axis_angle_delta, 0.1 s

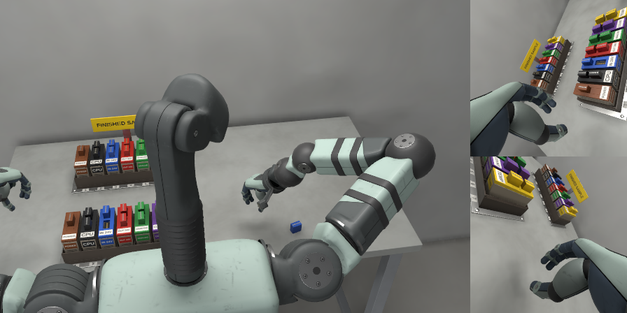R 458 -195 961, 2 -1 -100, 84 54 1, 29, tips 12 18 104, 20 60 105, 5 60 105, -9 34 55. L 453 381 1074, 0 0 -100, -86 50 0, 30, tips 13 -18 105, 20 -60 105, 6 -60 105, -9 -34 56. Base. Camera -411 -7 1873, 76 -12 -64, -16 -99 0

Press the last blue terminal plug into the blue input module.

right position: -0.8 -6.1 -1.3; rotation: 0.01 0.06 -1.00 9.0; gripper: 2.9; thumb: 0.0 0.0 0.0; index: 0.0 0.0 0.0; middle: 0.0 0.0 0.0; ring: 0.0 0.0 -0.1
left position: 0.0 0.0 0.0; rotation: 0.87 0.41 0.28 0.1; thumb: 0.0 0.1 -0.1; index: 0.0 0.0 0.0; middle: 0.0 0.0 0.0; ring: 0.0 0.0 0.0
base: 0.0 0.0 0.0
